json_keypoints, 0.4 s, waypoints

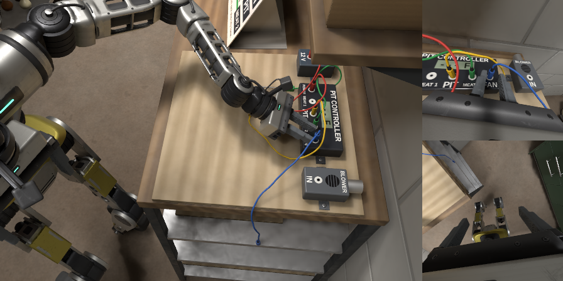R 324 -106 1194, 0 0 -100, 0 -100 0, 110. L 624 364 938, 86 15 -48, 17 -99 0, 26. Base. Camera 667 -175 1667, -28 48 -83, 89 45 -4
{"right": {"points": [324.4, -106.3, 1313.6, 324.3, -41.3, 1193.6, 324.4, -171.3, 1193.5]}, "left": {"points": [520.9, 346.0, 996.3, 628.4, 341.2, 938.2, 620.4, 386.8, 938.2]}, "base": [0.0, 0.0, 0.000]}

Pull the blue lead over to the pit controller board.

{"right": {"points": [324.0, -106.4, 1313.6, 324.0, -41.3, 1193.7, 324.1, -171.3, 1193.6]}, "left": {"points": [501.0, 294.5, 1041.5, 601.2, 286.7, 970.4, 580.6, 335.5, 957.1]}, "base": [0.2, -0.2, -0.001]}
